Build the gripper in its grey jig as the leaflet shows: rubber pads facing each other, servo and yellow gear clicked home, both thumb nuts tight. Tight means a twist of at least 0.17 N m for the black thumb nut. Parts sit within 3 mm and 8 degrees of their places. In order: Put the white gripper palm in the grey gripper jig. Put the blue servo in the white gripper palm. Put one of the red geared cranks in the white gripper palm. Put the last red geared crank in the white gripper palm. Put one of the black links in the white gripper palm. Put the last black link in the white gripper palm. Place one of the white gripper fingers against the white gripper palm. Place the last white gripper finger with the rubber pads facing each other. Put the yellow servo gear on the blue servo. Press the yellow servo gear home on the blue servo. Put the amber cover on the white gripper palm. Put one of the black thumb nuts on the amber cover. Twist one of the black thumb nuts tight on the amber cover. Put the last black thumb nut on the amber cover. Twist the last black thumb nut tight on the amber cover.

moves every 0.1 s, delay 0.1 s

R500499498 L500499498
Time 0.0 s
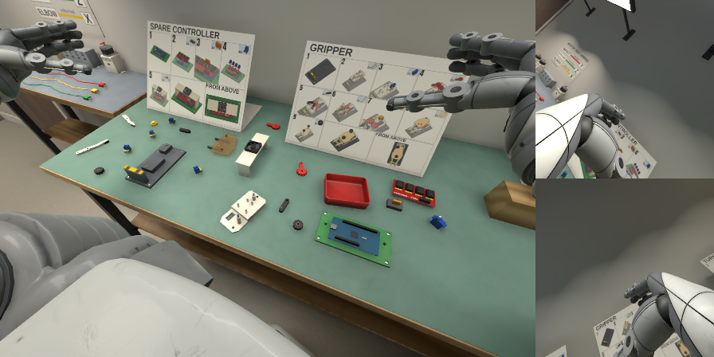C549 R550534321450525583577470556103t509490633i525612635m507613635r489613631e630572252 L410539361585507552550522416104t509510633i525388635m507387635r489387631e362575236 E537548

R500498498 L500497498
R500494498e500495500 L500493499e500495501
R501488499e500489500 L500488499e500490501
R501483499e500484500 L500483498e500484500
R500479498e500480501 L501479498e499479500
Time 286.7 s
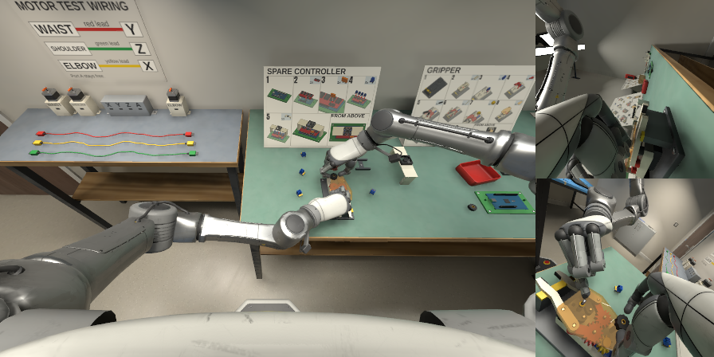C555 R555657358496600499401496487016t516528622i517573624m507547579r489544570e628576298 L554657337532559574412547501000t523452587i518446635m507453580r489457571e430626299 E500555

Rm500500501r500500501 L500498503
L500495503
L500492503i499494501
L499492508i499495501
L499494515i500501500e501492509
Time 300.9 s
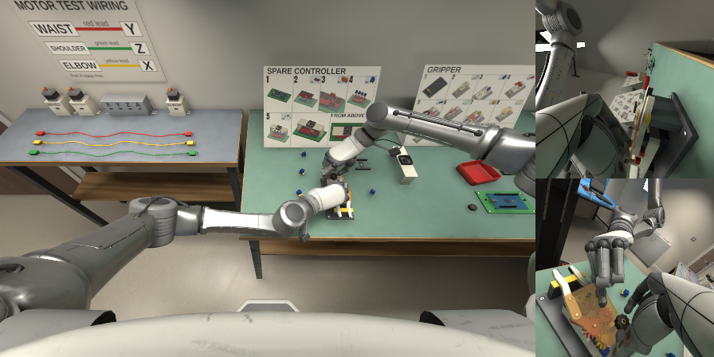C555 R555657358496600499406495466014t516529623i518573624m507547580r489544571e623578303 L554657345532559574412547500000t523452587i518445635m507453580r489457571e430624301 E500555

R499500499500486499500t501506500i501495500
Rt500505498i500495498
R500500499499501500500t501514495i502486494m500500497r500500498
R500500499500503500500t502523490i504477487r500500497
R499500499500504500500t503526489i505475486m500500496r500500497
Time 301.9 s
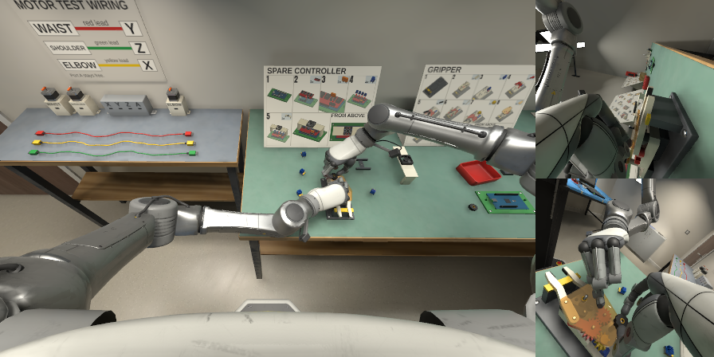C555 R555657358497600499401496484007t517534622i522567623m507547574r489544565e627576299 L554657345532559574412547501000t523452587i518445635m507453580r489457571e431624301 E500555

Rt503527488m500500497r500501497
Rt503527488m500500497
R500502498500501500500t503528487m500501497r500501498
Rt504528487
Rt502521492i503483492
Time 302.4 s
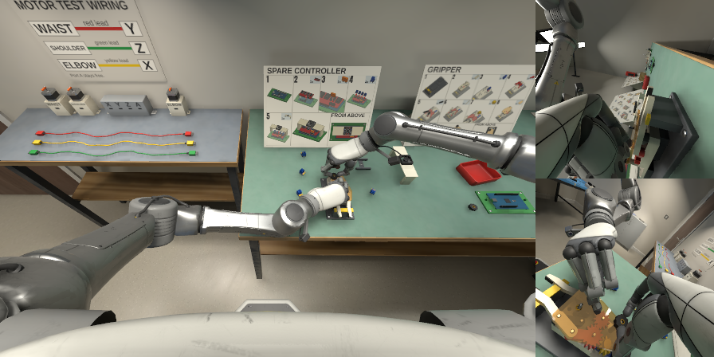C555 R555657358495600500400495498007t517533623i518566622m507547569r489545562e630575296 L554657345532559574412547501000t523452587i518445635m507453580r489457571e430624301 E500555

R500501498t501507498i501494498m500500501
R500501499500500499500t500499500i500501500m500499501r500499501
R500501499500497499500
R500501499500497500500t500499500i500501500
R499501499500505500500t500499500i500501500
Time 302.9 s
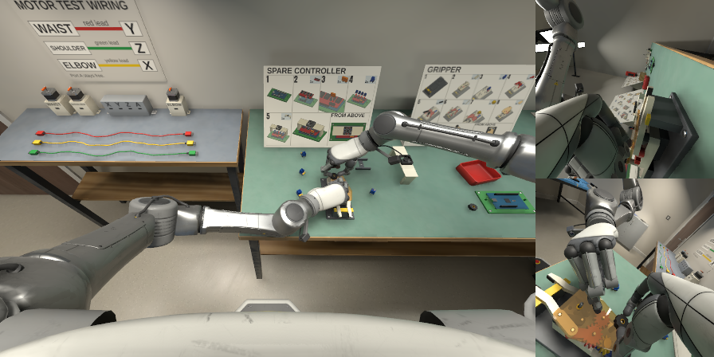C555 R555657358496600499400496495009t517532623i518567622m507547569r489545562e629575297 L554657345532559574412547500000t523452587i518445635m507453580r489457571e430624301 E500555

R499501498500515500500t499497500i499504500
R500500498500519500500t499494500i499506501m500500503r500499503
R500500499500517500500i499507501m500500507r500499506e507494493
R500499500501511500500t500498499i500503501r500499506
Rm500500507r500500506
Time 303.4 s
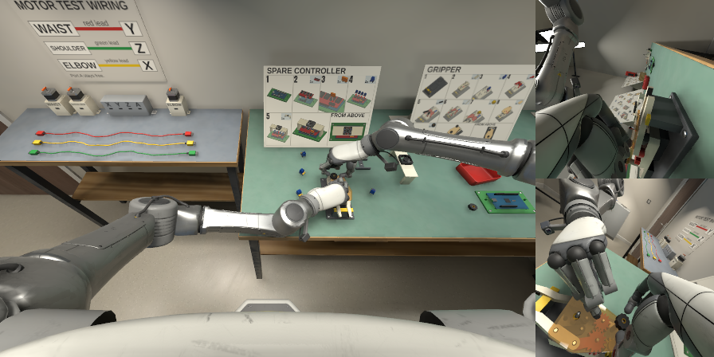C555 R555657358496600500402496520017t516527623i517574623m507547574r489544566e632574293 L554657345532559574412547500000t523452587i518445635m507453580r489457571e430624301 E500555

Rt500502500
Ri500499500m500500503r500500503
R499500499500501500500
R500500499500511500500t501504500i500496500m500500501
R500500499500520500500t501505500
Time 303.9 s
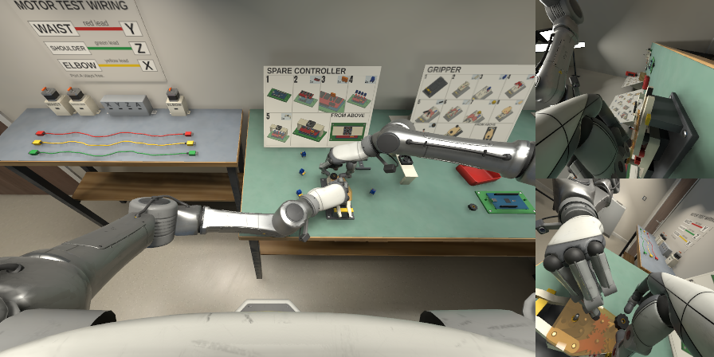C555 R555657358496600501404496527014t516529622i518573623m507547580r489543571e634573291 L554657345532559574412547500000t523452587i518445635m507453580r489457571e430624301 E500555

R499499499500516500500t501505500i500496501
R498500498500507500500t501505500i501495500
R499500499501503500500t500505499i500496499
R499500499501502500500t501513495i502488494m500500497r500500497 Li500499500
R499500499500504500500t502522491i503481489
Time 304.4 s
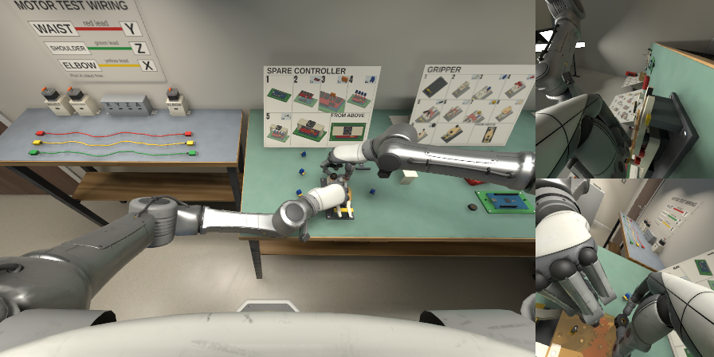C555 R555657358496600501409496542009t517533623i518569624m507547580r489543571e635574289 L554657345532559574412547500000t523452587i518445635m507453580r489457571e430624301 E500555

R499500499500508500500t503527488i505476486m500500496r500500497
R499501498500519499500t503524490i504481490m500500497r500500497
R498502497500532499500t503526489i504480490m500500497r500500497
R498501497500532500500t503527489i503479490m500500497r500500497
R498501497501521501500t503527488i502478488m500500497r500500497
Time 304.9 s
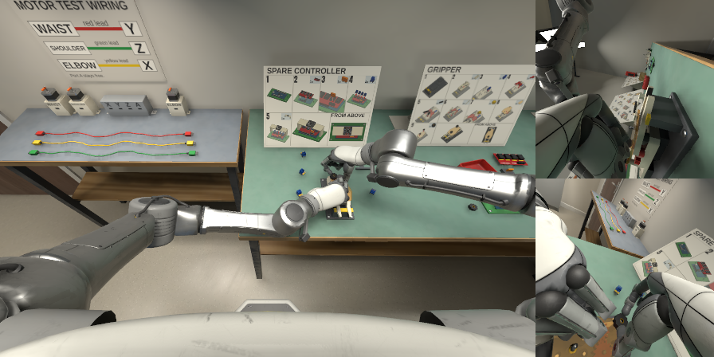C555 R555657358498600502428497569007t517534622i521567622m507547574r490544566e636582283 L554657345532559574412547500000t523452587i518445635m507453580r489457571e430624301 E500555

R499502499501511500500t503526489i503477487m500500497r500501497
Rt503526489m500500497r500501497
Rt503527488m500500497
Rt503527488m500501497r500501498
Rt502527488
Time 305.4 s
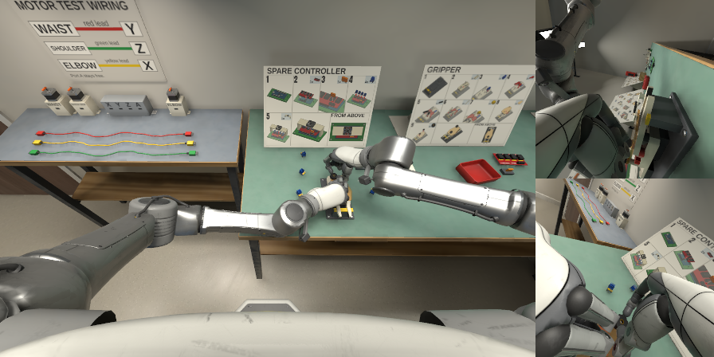C555 R555656358498600503438496578006t517534622i519566623m507547570r489545562e636590278 L554657345532559574412547500000t523452587i518445635m507453580r489457571e430624302 E500555

Rt501514495i502488494m500501500
R499502499500500500500t500499500i500499500m500499502r500499501
R499502499500498500500i500501500
R499502499500496500500t500499500m500499501
R499502499499492500500t500499500i500502500
R499502499499485500500t500499500i500502500
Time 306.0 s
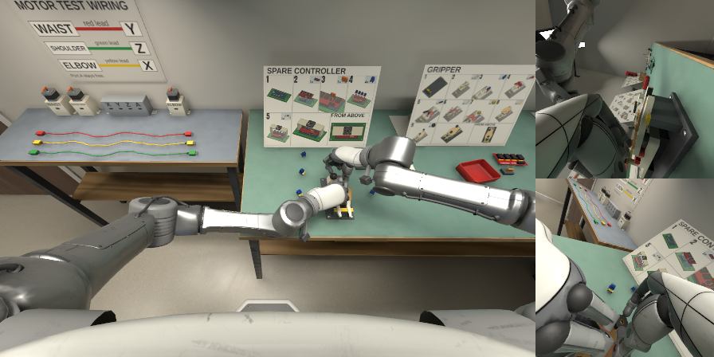C555 R555656358497600504435495576008t517532622i519567622m507547570r489544562e636589279 L554657345532559574412547500000t523452587i518445635m507453580r489457571e430624302 E500555

R499501499500476500500t499495500i499505500
R499500500500468500500i499505500
R501499501500465500500t499496500e490459535
R501497502499464500500t500499500i500501501m500500504r500500504
R499497500499464500500m500500507r500499506
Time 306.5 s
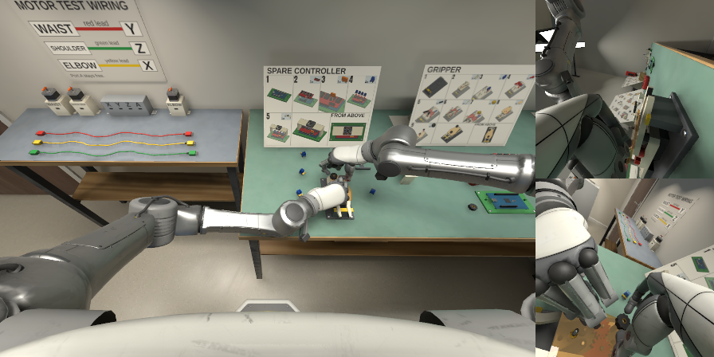C555 R555658358497600502406496535016t516527622i518573622m507547570r489544562e634570293 L554657345532559574412547500000t523452587i518445635m507453580r489457571e430624301 E500555

R497496499499467500500t500501500m500500507r500499506
R497497499499473501500m500500505r500500505
R497498499499483501500m500500503
R498499499r500500502
Rm500501501
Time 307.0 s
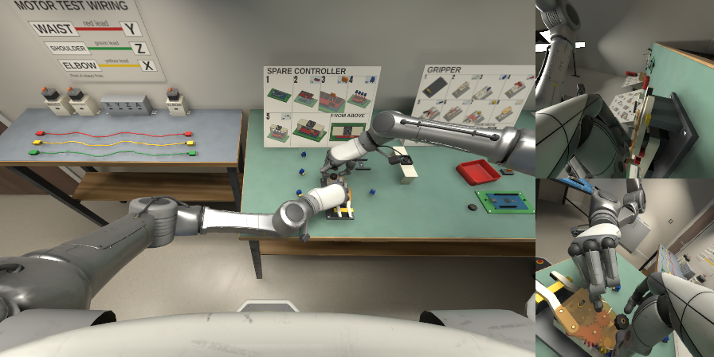C555 R555657358495600500401495490015t516528622i518573623m507546579r489544570e628573299 L554657345532559574412547500000t523452587i518445635m507453580r489457571e430624301 E500555

Rm500501501r500500501
hold
Re499512497
Re499525491 Li501500500
Re498533488
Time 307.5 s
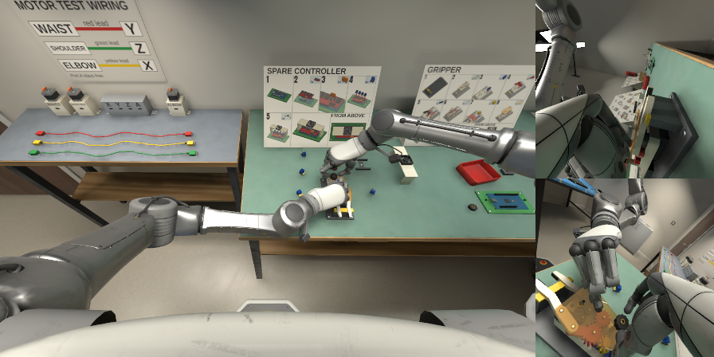C555 R555657358495600499401495490016t516528622i518573623m507547580r489544571e628577297 L554657345532559574412547500000t523452587i518445635m507453580r489457571e430624301 E500555

Re496534488
Re493535488
Re491535488 Li500501499
Re490530491
R500500499500500499500
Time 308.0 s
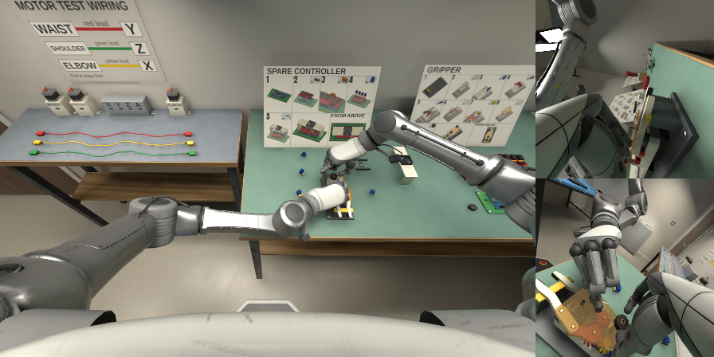C555 R555657358495600499401495490016t516528622i518573623m507547580r489544571e626594290 L554657345532559574412547500000t523452587i518445635m507453580r489457571e430624301 E500555

R500500500
hold
hold
R499499499
R501495499t499497500i499503500 L499500499
R503487499500501500500 L497492500499499500500
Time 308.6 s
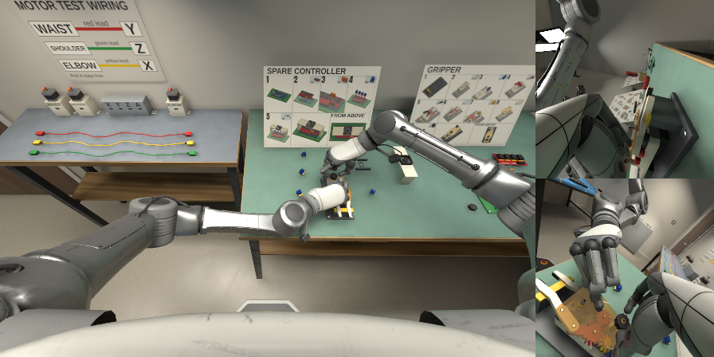C555 R555657358496600499401496490016t516528622i518573623m507547580r489544571e625595290 L554657345532559574412547500000t523452587i518446635m507453580r489457571e430624301 E500555

R514483497500504500500 L487483502494495498500
R532484492500507500500t500499500i500501500 L470476505487488496500e478491505
R547487489500510500500 L455473507482483493500i500498501e469492502
R557489488500512500500 L447471509480480490500e464495496
R561492488500513500500 L443474511479479486500e462501487
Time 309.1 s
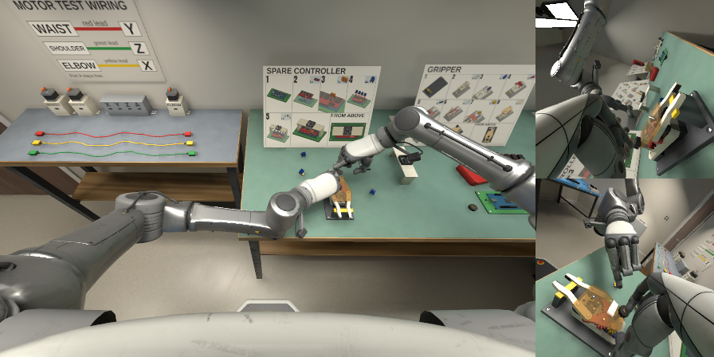C555 R570650355496600500400496502020t515525622i517576623m507547580r489544571e636587278 L540647347525571566418551475000t522452587i519449634m507453580r489457571e417621302 E500555

R561495489500513500500 L441482512480478483500i499500500e463507476
R562497488500513500500 L444488511484478483500i500501500e467510471
R562498488500513500500 L451490509488481484500
R562499488500513500500 L462492506492486487500
R562500488500513500500 L474494504495490491500
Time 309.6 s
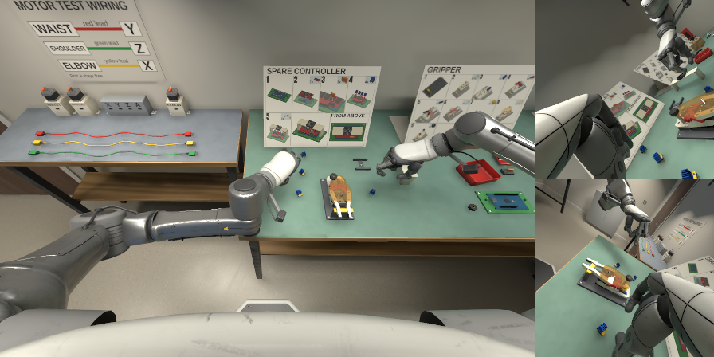C555 R603648349495600501403495525020t515525622i517576623m507547580r489544571e647577261 L513640352527582550450556435000t523452587i519449634m507453580r489457571e401625289 E500555

R562500488499513499500 L484496503497493494500
R561500489499513499500 L493497501
R561500489500513499500
R560501488500513499500
R558503488500513500500
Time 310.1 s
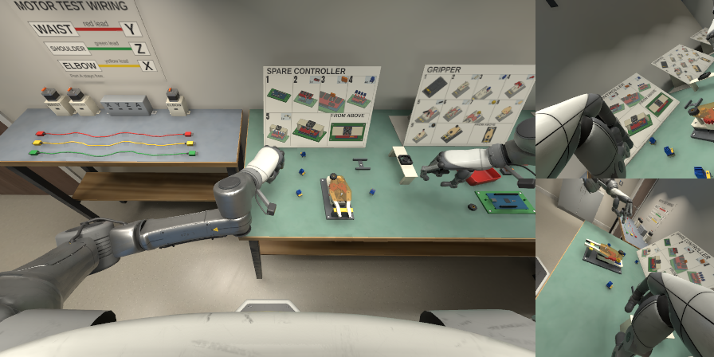C555 R633648344496600502411495546020t515525622i517576623m507547580r489544571e650572252 L508638354529582549459557429000t523452587i519449634m507453580r489457571e399626286 E500555

R556507489500512500500e500501500
R555512489500512499500e498508503
R552516490500511499500e495514507
R546520490500510499500
R540519493500509499500
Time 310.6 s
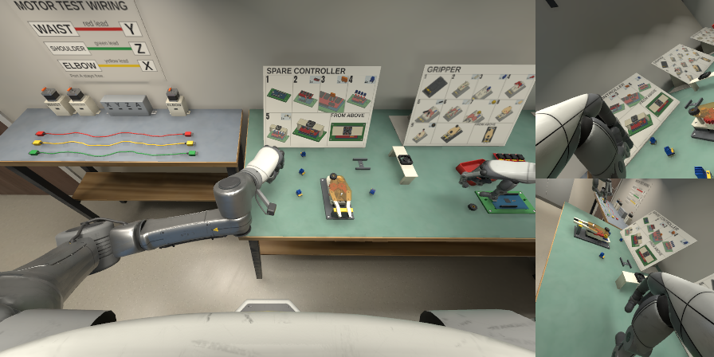C555 R663654339495600503423494564020t515525622i517576623m507547580r489544571e649575251 L508638354529582549459557429000t523452587i519449634m507453580r489457571e399626286 E500555

R527517495500506498500
R512515497499503498500
R502511498
R498505499500500499500
hold
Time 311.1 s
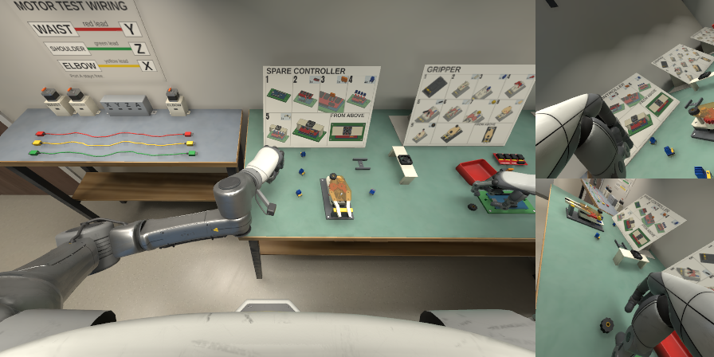C555 R675663336496600503430495571020t515525622i517576623m507547580r489544571e646582257 L508638354529582549459557429000t523452587i519449634m507453580r489457571e399626286 E500555

hold
hold
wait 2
R498498498
R498497498
hold
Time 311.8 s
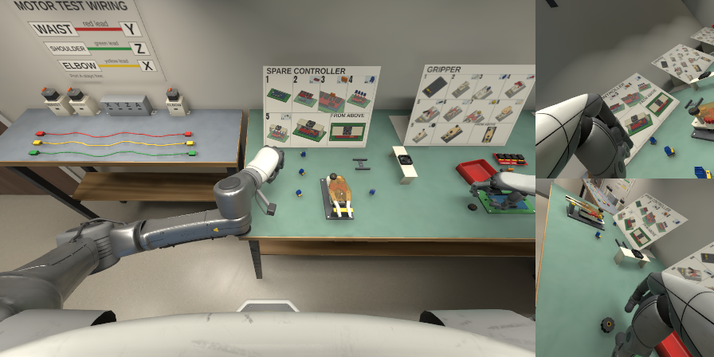C555 R675663336497600503430496571020t515525622i517576623m507547580r489544571e646582256 L508638354529582549459557429000t523452587i519449634m507453580r489457571e399626286 E500555

hold
hold
R497502498500505500500
R496505497500510500500
R494508496500514500500
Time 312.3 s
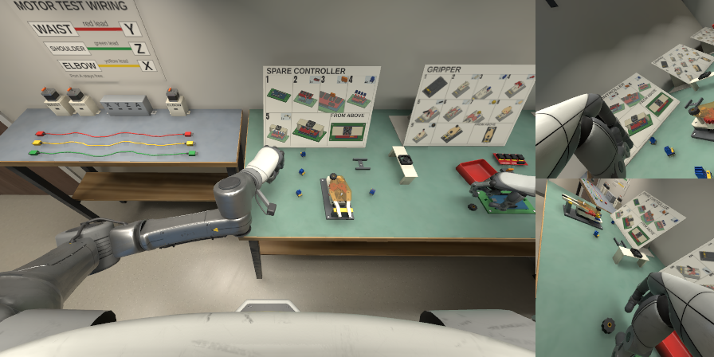C555 R674664336497600503433496574020t515525622i517576623m507547580r489544571e646582255 L508638354529582549459557429000t523452587i519449634m507453580r489457571e399626286 E500555

R494511496500517500500
R494514496501515500500e503499486
R496514498501510500500
R498512499500505499500
R498510499
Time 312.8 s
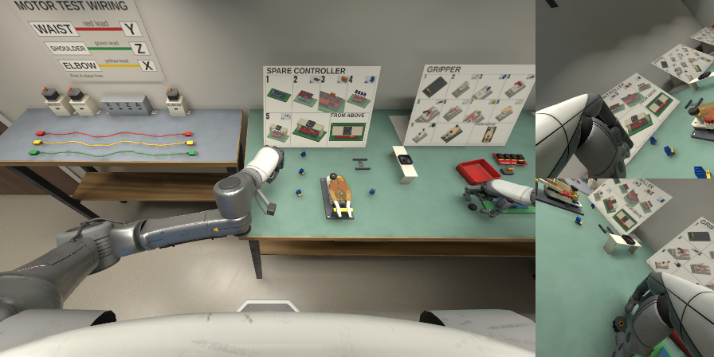C555 R673671335497600503452496588020t515525622i517576623m507547580r489544571e648581247 L508638354529582549459557429000t523452587i519449634m507453580r489457571e399626286 E500555

R498505499
R499501499501500500500
hold
hold
Rt500501500i500499500
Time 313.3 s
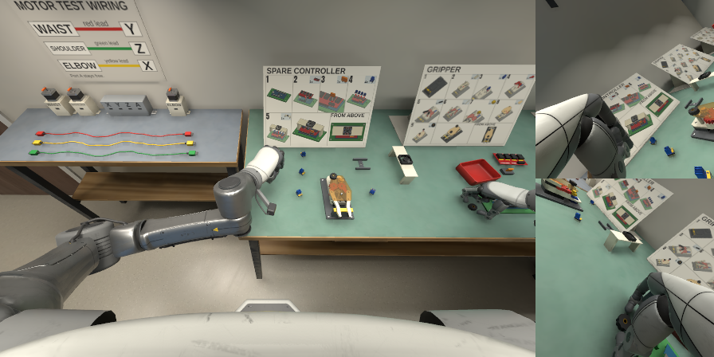C555 R673673335498600504452496588020t516525622i517576623m507547580r489544571e648583248 L508638354529582549459557429000t523452587i519449634m507453580r489457571e399626286 E500555

Rt501505500i501495500
hold
Ri501495500
R498499499t501504500i500495500
Rt501504500
Ri500495500
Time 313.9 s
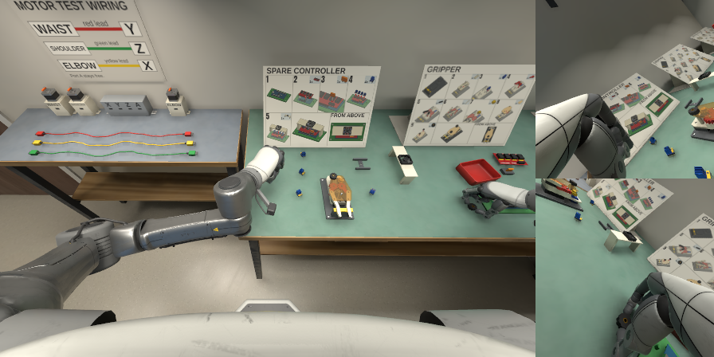C555 R672673335498600504452496588011t516531622i518569624m507547580r489544571e648583247 L508638354529582549459557429000t523452587i519449634m507453580r489457571e399626286 E500555

Rt500501500i500498499
Rt500503499i501495498m500500497r500500498
Rt500505499r500500497
Rt500506499i501494498m500500496r500500497
Rt500504500i500496499m500500497r500500497
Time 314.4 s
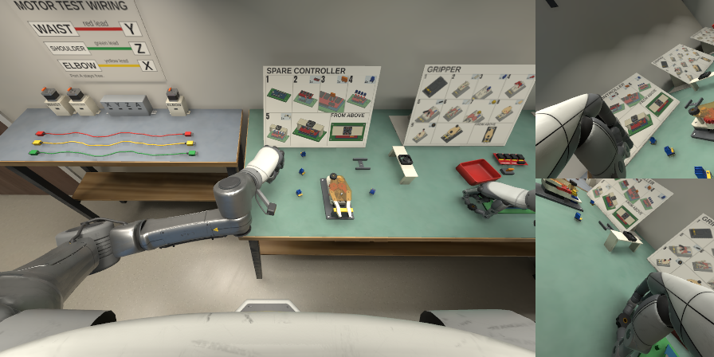C555 R672673335498600504452496588010t517531622i518568623m507547577r489544569e647583247 L508638354529582549459557429000t523452587i519449634m507453580r489457571e399626286 E500555

Rt500502500i500497499m500500497r500500497
R499499499m500500497r500500497
Rr500501498
Rm500500499
Le509513486
Le519527469
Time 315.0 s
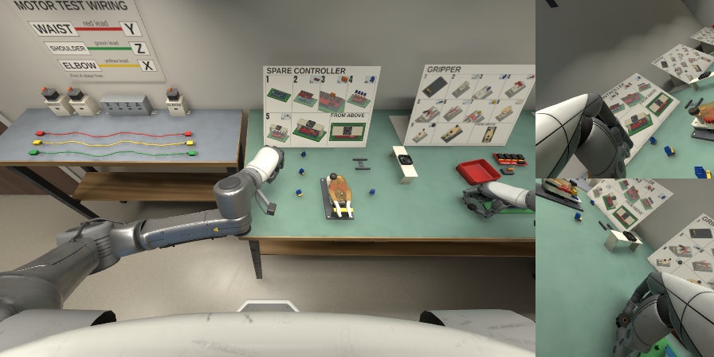C555 R672673335498600504452496588010t517531622i518568624m507547573r489545565e648583247 L508638354529582549459557429000t523452587i519449634m507453580r489457571e399626286 E500555

Le527533461
Le531531460
Le535528460
Le538524461
Le530516473
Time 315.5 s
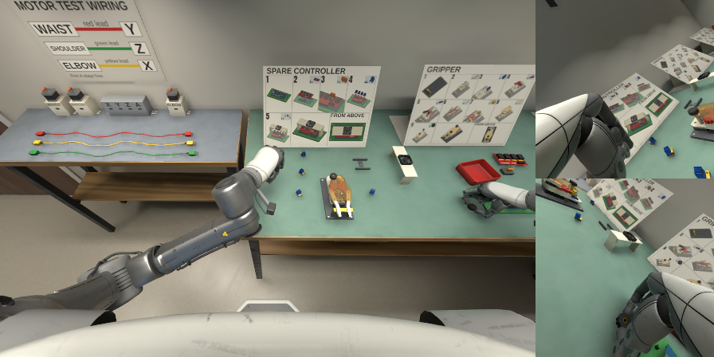C555 R672673335498600504452496588010t517531622i518568624m507547573r489545565e647583247 L508638354529582549459557429000t523452587i519449634m507453580r489457571e412640268 E500555

hold
hold
hold
R499490499t500503499i501496498 L506501501498504498500
R496481499501498499500t500504499i501495498m500500499r500501499 L515502502495509497500
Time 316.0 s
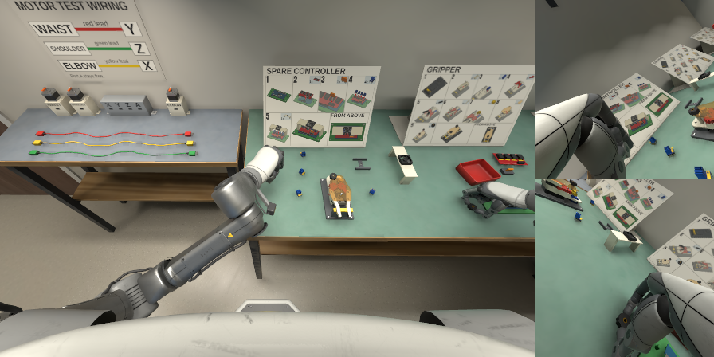C555 R672673335498600504452496588010t516531622i518568624m507547573r489545565e647583247 L508638354529582549459557429000t523452587i519449634m507453580r489457571e419644261 E500555

R483477499505491493500t500503499i501497499 L526502505490515495500
R466479499509483486500t499503500i500498500 L537503507486520493500
R451484498512475481500t499503500m500500501r500499501 L545503510482525492500
R443488498513470479500t499503499i500497499e505476483 L550504510479528491500
R441490498511469481500t500504499i501496499m499500500e504476495 L548508511479527493500
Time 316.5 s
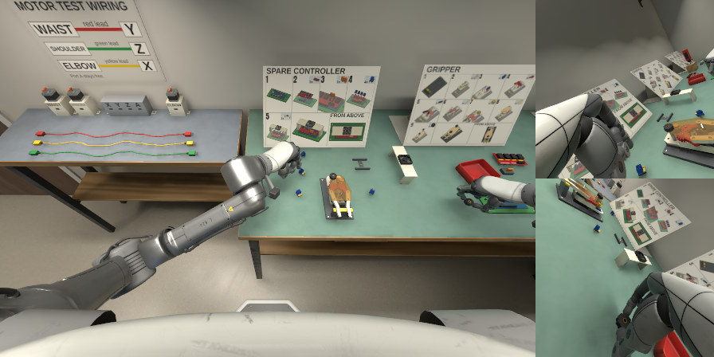C555 R658663336517597519429498571011t516531622i518569624m507547572r490545564e652568237 L527641357549586516441546434000t523452587i519449634m507453580r489457571e415629291 E500555

R441488499509469483500t500505498i501495498m500500499r500501499 L545513510481524494500e512429581
R444488499506471486500t500505499i501494498m500501497r500501498 L536512509484520496500e520426571
R448487499503473488500t500505499r500501497 L526508510487515498500e529440551
R448487499501473488500t500506499i501494498m500501497 L521505508490511499500e536467528
R443487500499470488500t500506499r499501498 L518502504493509499500
